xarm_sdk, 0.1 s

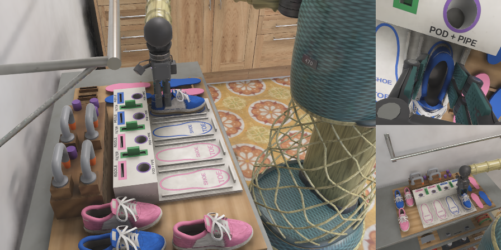R 599 -231 79, 0 0 -100, -32 -95 0, 43. Base. Camera 971 645 721, -37 -69 -63, -88 47 0
arm.set_servo_cartesian([598.9, -230.5, 78.9, -179.9, 0.2, -18.8])
arm.set_gripper_position(325)
base.move(0.0, 0.0, 0.0)

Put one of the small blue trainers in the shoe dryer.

arm.set_servo_cartesian([598.2, -230.6, 73.5, -179.9, 0.1, -18.8])
arm.set_gripper_position(291)
